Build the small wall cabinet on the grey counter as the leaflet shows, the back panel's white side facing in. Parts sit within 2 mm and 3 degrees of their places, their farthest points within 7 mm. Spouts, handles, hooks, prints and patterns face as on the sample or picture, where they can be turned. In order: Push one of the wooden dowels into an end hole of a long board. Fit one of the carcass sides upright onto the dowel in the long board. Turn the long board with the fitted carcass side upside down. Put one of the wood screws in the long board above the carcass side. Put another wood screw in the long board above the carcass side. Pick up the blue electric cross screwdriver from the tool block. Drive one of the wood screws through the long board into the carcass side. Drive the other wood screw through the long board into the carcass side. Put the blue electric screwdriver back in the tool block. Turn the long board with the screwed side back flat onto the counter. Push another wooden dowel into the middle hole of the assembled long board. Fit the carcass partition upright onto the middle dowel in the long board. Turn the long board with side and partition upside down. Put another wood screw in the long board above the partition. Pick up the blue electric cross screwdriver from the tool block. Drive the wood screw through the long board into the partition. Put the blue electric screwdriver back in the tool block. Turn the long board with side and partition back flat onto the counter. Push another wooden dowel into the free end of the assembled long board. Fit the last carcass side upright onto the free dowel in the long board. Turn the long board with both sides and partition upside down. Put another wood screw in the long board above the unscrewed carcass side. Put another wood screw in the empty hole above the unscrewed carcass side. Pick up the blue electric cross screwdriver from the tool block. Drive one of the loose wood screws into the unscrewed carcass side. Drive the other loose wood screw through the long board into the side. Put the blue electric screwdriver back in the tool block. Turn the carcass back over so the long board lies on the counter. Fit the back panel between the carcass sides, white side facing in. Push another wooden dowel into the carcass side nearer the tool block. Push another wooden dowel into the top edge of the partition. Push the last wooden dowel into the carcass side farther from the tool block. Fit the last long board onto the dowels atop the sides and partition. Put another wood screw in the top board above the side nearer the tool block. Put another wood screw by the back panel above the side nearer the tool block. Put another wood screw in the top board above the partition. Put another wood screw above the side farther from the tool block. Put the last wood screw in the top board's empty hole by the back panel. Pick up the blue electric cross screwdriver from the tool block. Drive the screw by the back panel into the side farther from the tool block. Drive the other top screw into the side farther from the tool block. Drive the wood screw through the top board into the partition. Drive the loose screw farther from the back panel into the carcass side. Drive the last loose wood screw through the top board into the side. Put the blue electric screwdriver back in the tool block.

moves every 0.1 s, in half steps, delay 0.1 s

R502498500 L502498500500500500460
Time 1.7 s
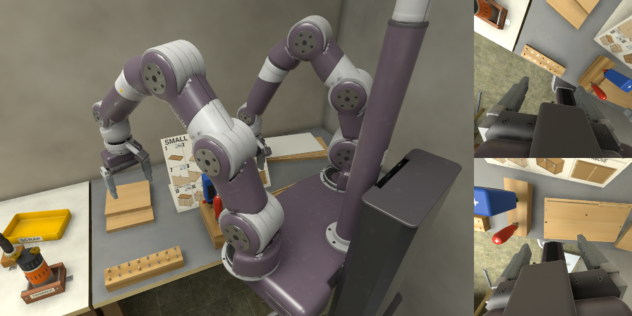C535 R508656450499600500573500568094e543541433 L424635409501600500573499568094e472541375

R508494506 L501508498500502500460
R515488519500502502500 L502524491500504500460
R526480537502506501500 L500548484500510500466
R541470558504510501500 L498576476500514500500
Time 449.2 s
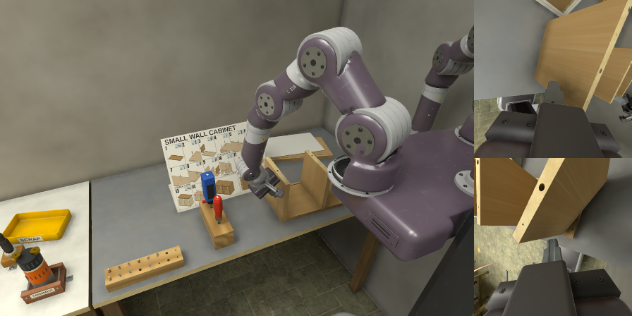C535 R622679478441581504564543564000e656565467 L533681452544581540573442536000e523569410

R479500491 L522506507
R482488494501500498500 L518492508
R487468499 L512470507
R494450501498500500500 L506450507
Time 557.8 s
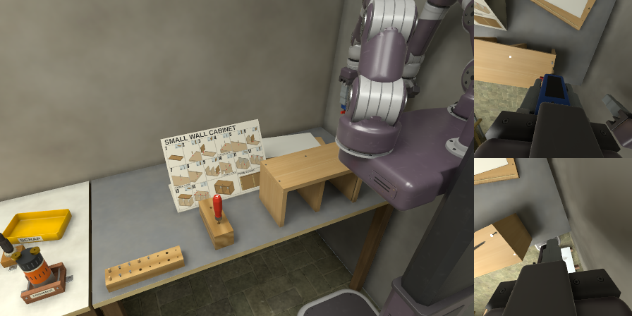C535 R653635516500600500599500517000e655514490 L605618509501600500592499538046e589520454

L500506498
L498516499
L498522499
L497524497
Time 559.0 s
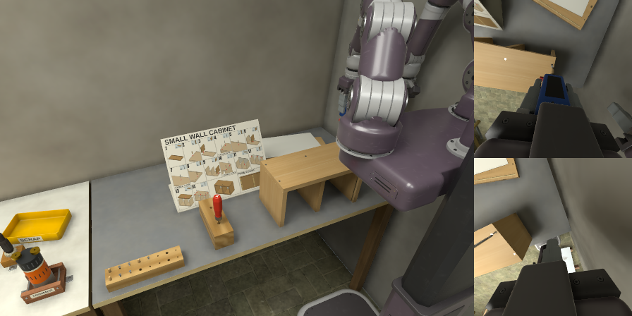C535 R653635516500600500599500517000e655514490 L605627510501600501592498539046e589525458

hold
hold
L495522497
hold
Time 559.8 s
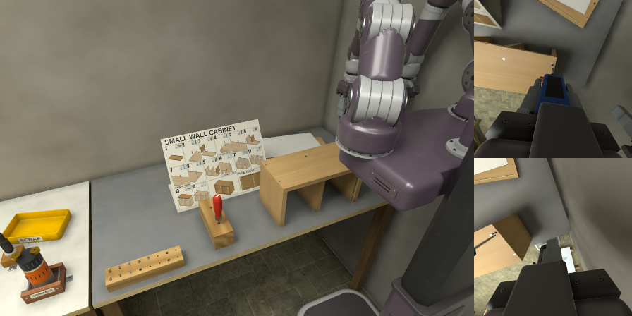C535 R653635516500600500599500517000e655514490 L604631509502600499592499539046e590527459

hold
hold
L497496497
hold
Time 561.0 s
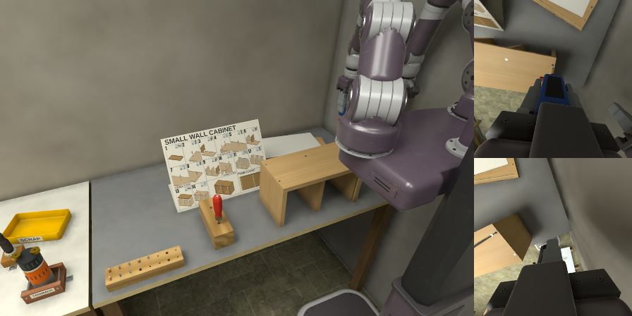C535 R653635516500600500599500517000e655514490 L604627510501600500592499538046e589525458

L499514496
L499516496
L499518496
hold
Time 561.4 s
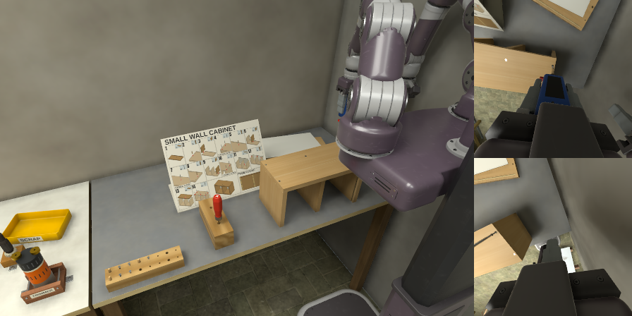C535 R653635516500600500599500517000e655514490 L604627510501600500592499538046e589525458

L499516496
hold
hold
L501518498
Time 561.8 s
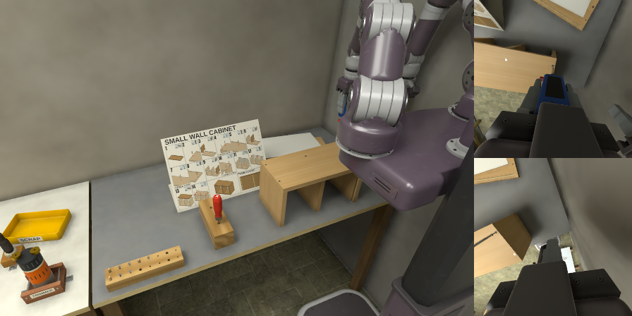C535 R653635516500600500599500517000e655514490 L604627510501600500592499539046e589526459

L501518498
hold
L500518498
hold
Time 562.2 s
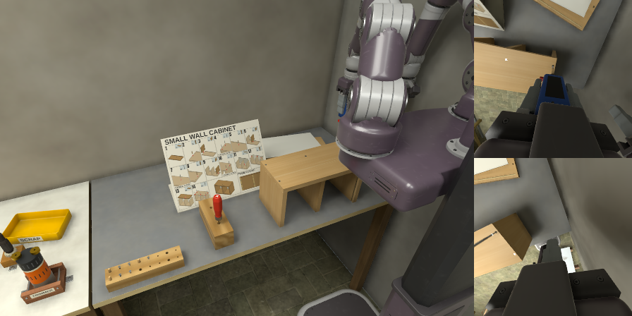C535 R653635516500600500599500517000e655514490 L604628510500600500592500539046e590526459

hold
hold
hold
hold
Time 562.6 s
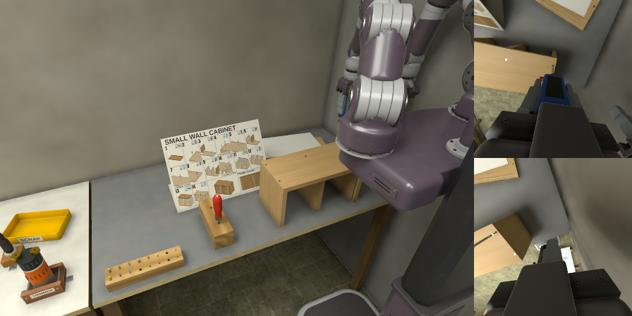C535 R653635516500600500599500517000e655514490 L604628510500600499592500539046e589526459

L501520498
L501526498
L501528498
hold
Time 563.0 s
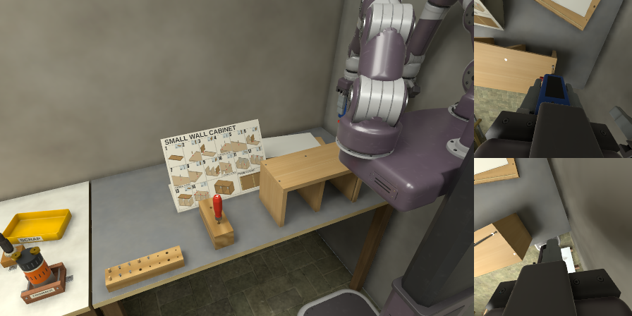C535 R653635515500600500599500517000e655514490 L604629510500600500592500539046e590527459

L500528498
L500528498
hold
L501528498
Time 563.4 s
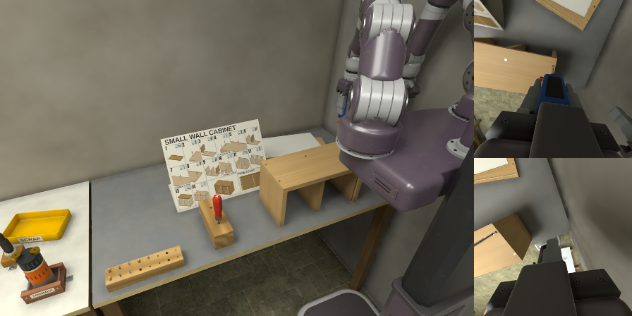C535 R653635515500600500599500517000e655514490 L604629510500600500592500539046e590527459

hold
L500528498
L500528498
hold
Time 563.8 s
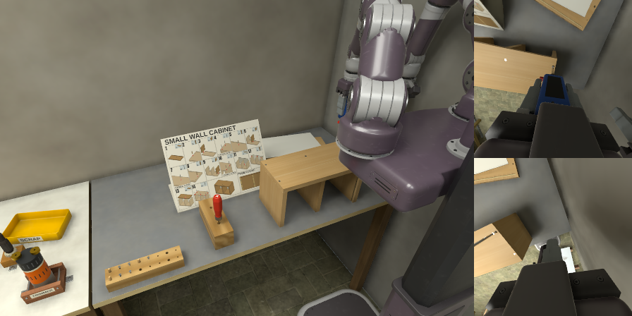C535 R653635515500600500599500517000e655514490 L604629510500600500592500539046e590527459

hold
L501528498
hold
hold
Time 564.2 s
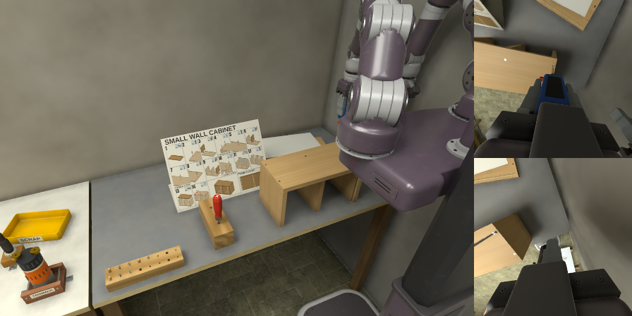C535 R653635515500600500599500517000e655514490 L604630510500600500592500540046e590527460

L500528498
hold
hold
L501528498
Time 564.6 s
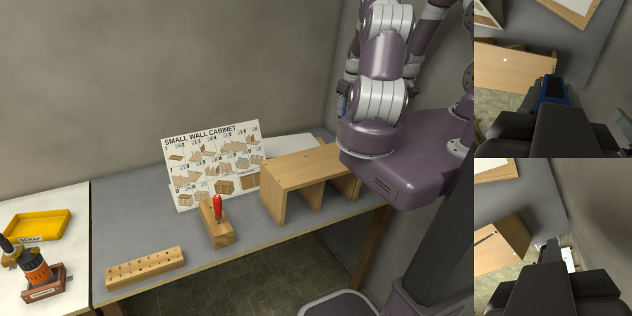C535 R653635515500600500599500517000e655514490 L604630510500600500592500540046e590528460

hold
hold
L500528498
hold
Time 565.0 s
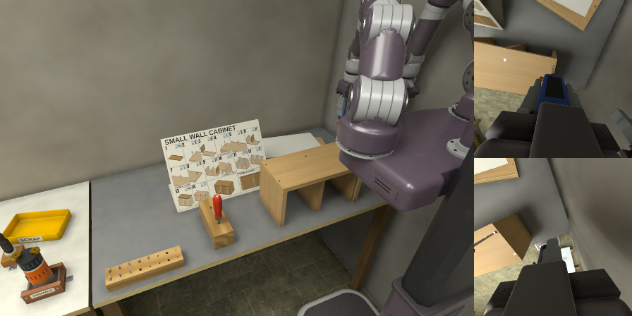C535 R653635515500600500599500517000e655514490 L604630510500600500592500540046e590528460

hold
hold
L501526498
hold
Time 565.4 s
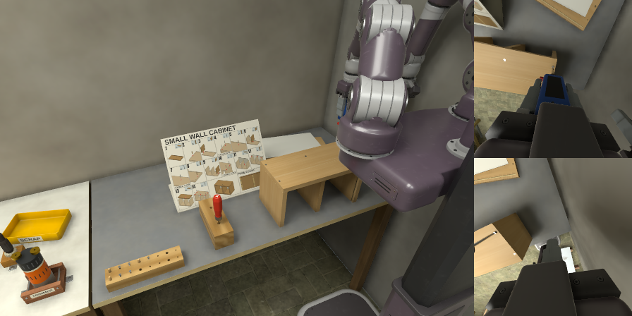C535 R653635515500600500599500517000e655514490 L604631510500600500592500540046e590528460

hold
hold
hold
L500526498
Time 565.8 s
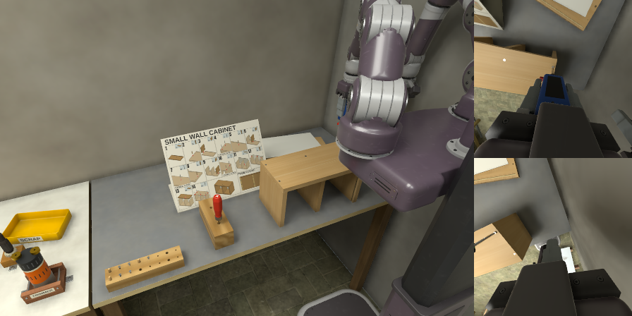C535 R653635516500600500599500517000e655514490 L604631510500600500592500540046e590528460

L500526498
L501528498
hold
hold
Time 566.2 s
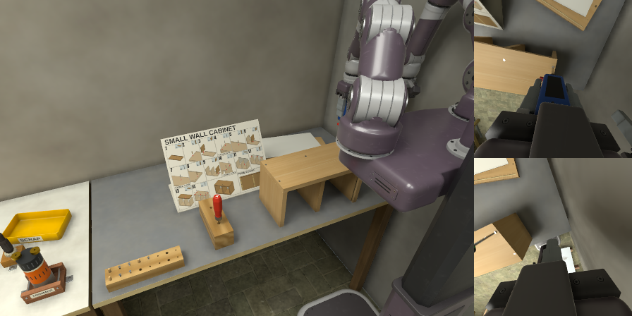C535 R653635515500600500599500517000e655514490 L604631510500600500592500540046e590528460

hold
hold
L500526498
hold
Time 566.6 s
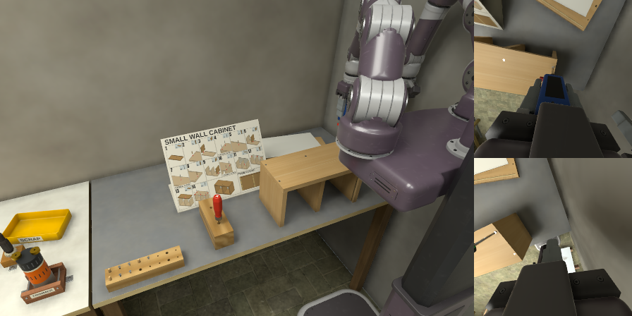C535 R653635516500600500599500517000e655514490 L604632510500600500592500540046e590529460

L501526498
L501526498
hold
hold
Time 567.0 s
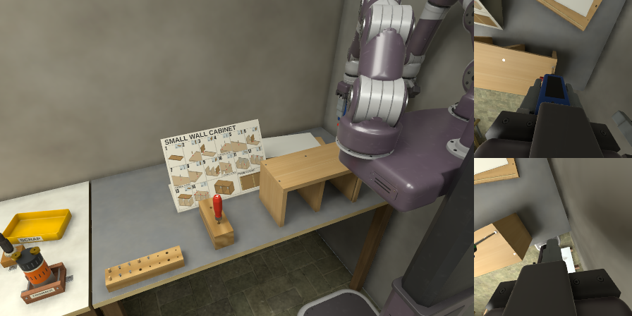C535 R653635515500600500599500517000e655514490 L604632510500600500592500540046e590529460

L500526498
hold
L501526498
L501526498
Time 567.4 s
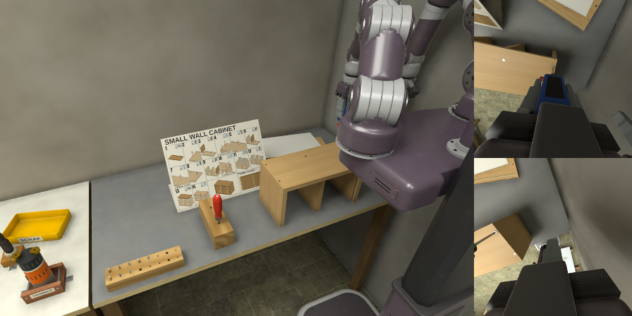C535 R653635515500600500599500517000e655514490 L604632510500600499592500540046e590529460

hold
hold
L500526498
hold
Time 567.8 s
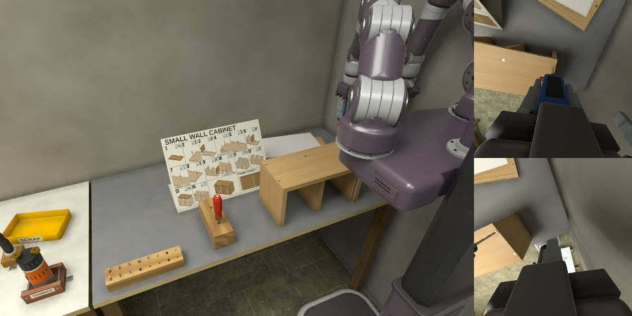C535 R653635516500600500599500517000e655514490 L604632510500600500592500540046e590529460

L501526498
L501526498
hold
hold
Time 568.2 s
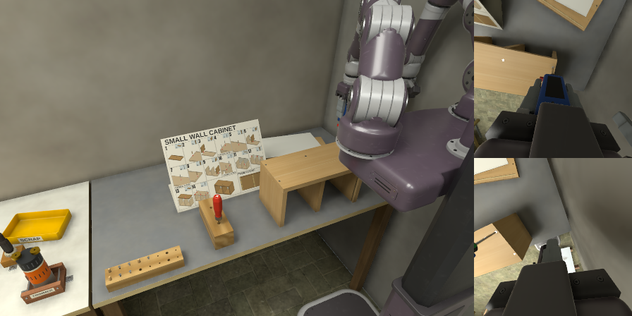C535 R653635515500600500599500517000e655514490 L604633510500600500592500540046e590529460

L500526498
hold
L501526498
hold
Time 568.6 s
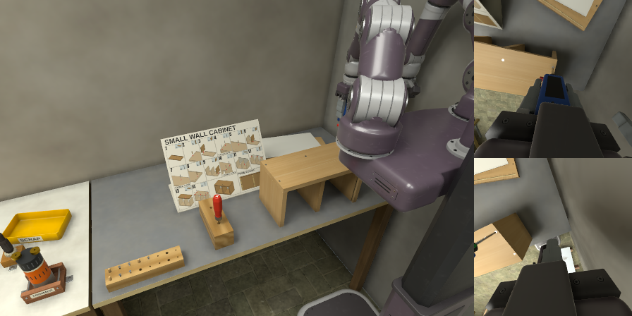C535 R653635515500600500599500517000e655514490 L604633510500600499591500540046e590529461

hold
hold
L500526498
L500528498
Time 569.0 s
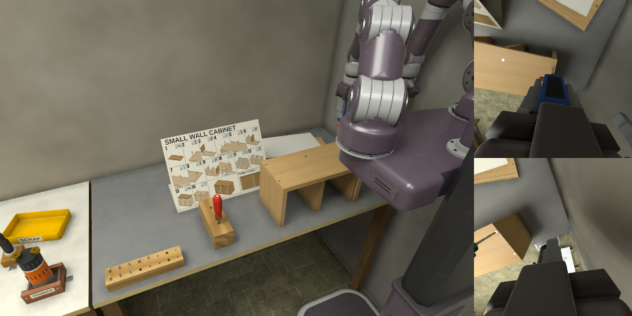C535 R653635515500600500599500517000e655514490 L604633510500600500591500541046e590529461

hold
L501528498
hold
hold
hold
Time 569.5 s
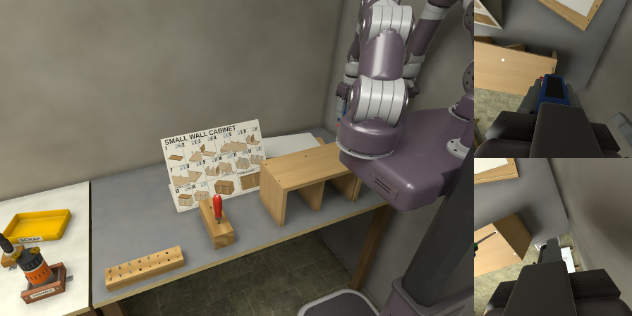C535 R653635515500600500599500517000e655514490 L604633510500600499591500541046e590530461

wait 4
L500522498
L500512498
L501494498
L499474496
L491450490
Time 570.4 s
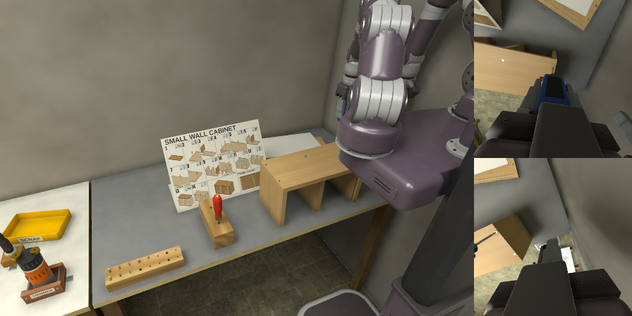C535 R653635516500600500599500517000e655514490 L604632510500600500592500539046e590527459

L478436479
L461434467
L444436458
L432448457
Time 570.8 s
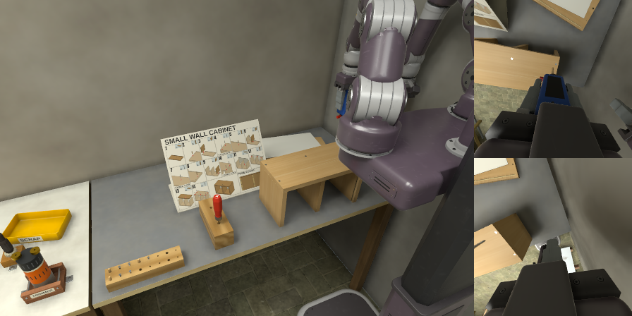C535 R653635516500600500599501517000e656514490 L600621507501600501592498538046e586519454

L421462458
L413478458
L407490458
L404498456
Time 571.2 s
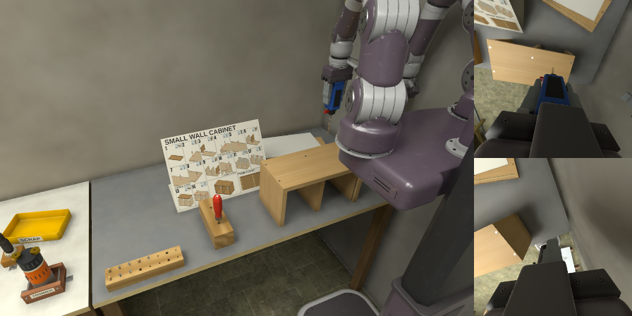C535 R653635516500600500599500517000e656514490 L583612499502600501592498538046e577510445

L402502455
L403502458
L403502458
L402504457
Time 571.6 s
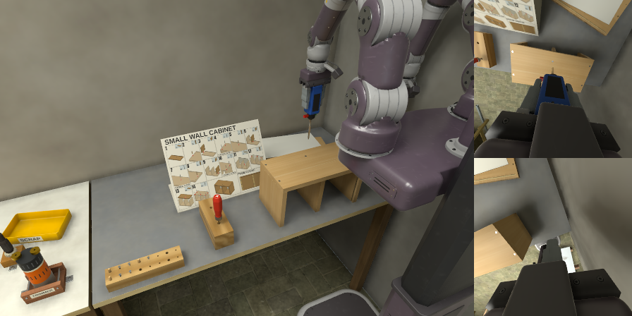C535 R653635516500600500599500517000e656514490 L562613491502600501592498538046e568507440

L403502458
L405502458
L403502458
L403502458
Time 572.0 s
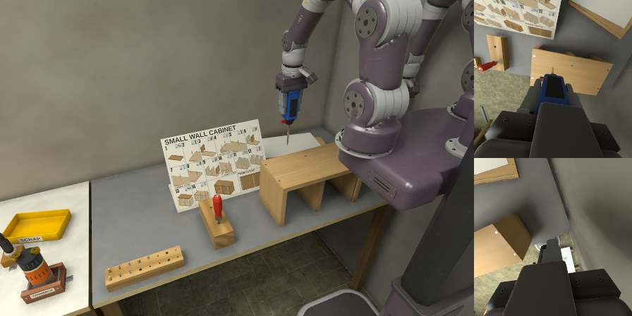C535 R652635516500600500599500517000e656514490 L541614482502600501592498538046e558507436

L405502458
L403504458
L405508458499500502500
L409518459
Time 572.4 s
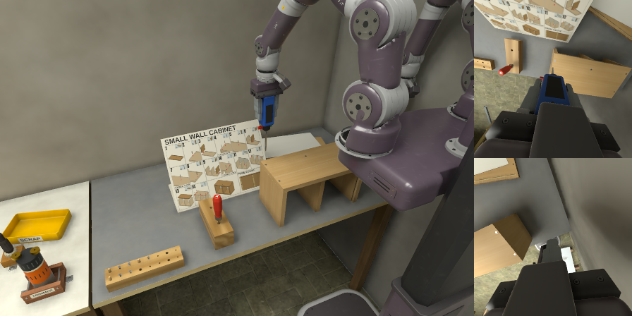C535 R652635516500600500599500517000e656514490 L520615474502600501592498538046e548508433

L414528462
L420542462
L425554463
L427560465
